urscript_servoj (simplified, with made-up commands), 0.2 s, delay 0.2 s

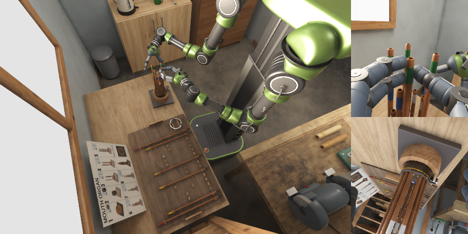R joints 49 6 92 72 -92 133, 464 -378 937, 18 66 -73, -90 -18 -39, 126, tips 0 -75 146, 12 74 147, -12 74 147. L joints -43 -8 109 76 -42 17, 435 -209 1088, 72 -69 0, -69 -72 -1, 4, tips 0 11 145, 12 -11 146, -12 -10 146. Torso joints 693. Base. Camera 559 502 1911, -12 -43 -90, -96 28 0
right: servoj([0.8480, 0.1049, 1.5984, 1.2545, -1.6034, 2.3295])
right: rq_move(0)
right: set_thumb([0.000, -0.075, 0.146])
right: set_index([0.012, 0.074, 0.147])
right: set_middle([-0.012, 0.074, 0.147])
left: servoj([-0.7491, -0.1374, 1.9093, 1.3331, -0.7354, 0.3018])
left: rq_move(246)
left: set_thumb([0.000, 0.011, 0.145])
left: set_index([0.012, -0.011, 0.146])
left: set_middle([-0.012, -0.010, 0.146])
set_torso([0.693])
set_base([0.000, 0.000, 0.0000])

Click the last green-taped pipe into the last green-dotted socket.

left: servoj([-0.7526, -0.1224, 1.9709, 1.1898, -0.7749, 0.4979])
left: rq_move(233)
left: set_thumb([0.000, 0.015, 0.145])
left: set_index([0.012, -0.014, 0.146])
left: set_middle([-0.012, -0.014, 0.146])
set_base([0.000, 0.000, 0.0001])
